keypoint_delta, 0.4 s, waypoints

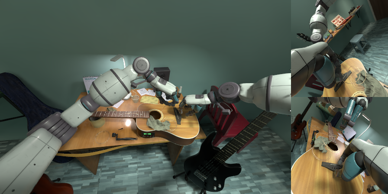R 241 497 439, -19 98 9, -89 -21 41, 7, tips 22 39 153, 24 77 154, 8 54 93. L 128 406 417, 27 96 -2, -89 25 39, 0, tips 24 -49 134, 28 -66 135, 9 -55 81. Base. Head -6 40. Camera 637, 0 64 76, 100 0 0

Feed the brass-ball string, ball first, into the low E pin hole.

R500500500504501499496500502t500500500i500500500m500500500 L490505471522487561520489556t501496498i501504498m500500500 B500500500 E500500
